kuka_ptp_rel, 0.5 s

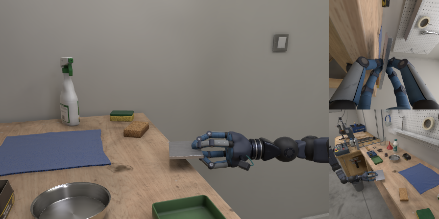R joints 76 -13 97 -58 3 35, 343 -244 919, 95 -31 -1, -20 -62 76, 5, tips 0 -11 144, 9 4 144, 0 10 145, -9 -5 144. Torso joints 391. Base. Camera 668 499 1241, -29 -93 -25, -96 30 0

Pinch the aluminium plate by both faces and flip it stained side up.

PTP_REL {A1 -10.61, A2 2.75, A3 10.04, A4 10.59, A5 -8.27, A6 -18.68}
GRIP(0.0)
SET_index({index_x 0.2, index_y -1.3, index_z 1.7})
SET_ring({ring_x -0.1, ring_y 3.1, ring_z -0.5})
